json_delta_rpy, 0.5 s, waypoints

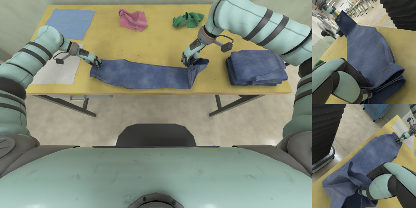R 451 -163 933, 0 -32 -95, 0 95 -32, 0, tips 12 42 103, 15 54 105, 3 53 105. L 525 336 819, 0 -6 -100, 0 100 -6, 0, tips 9 -29 104, 18 -38 104, 3 -40 105. Base. Head 0 63. Camera 124 -1 1325, 32 0 -95, 0 -100 0

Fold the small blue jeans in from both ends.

{"right": {"position": {"x": 0.1, "y": 70.0, "z": -30.0}, "rotation": {"roll": -13.7, "pitch": -0.2, "yaw": 0.0}, "thumb": {"thumb_x": 5.8, "thumb_y": 28.1, "thumb_z": -18.3}, "index": {"index_x": 1.1, "index_y": -20.4, "index_z": -8.3}, "middle": {"middle_x": 1.0, "middle_y": -10.8, "middle_z": -4.5}}, "left": {"position": {"x": 0.0, "y": 0.2, "z": -4.5}, "rotation": {"roll": 0.0, "pitch": 0.2, "yaw": -0.1}, "thumb": {"thumb_x": 7.9, "thumb_y": -33.9, "thumb_z": -17.4}, "index": {"index_x": -4.3, "index_y": 20.9, "index_z": -13.6}, "middle": {"middle_x": 1.2, "middle_y": 11.9, "middle_z": -6.4}}, "base": {"forward": 0.4, "left": 0.0, "turn_left": 0.0}, "head": {"pan": 0.0, "tilt": -0.1}}
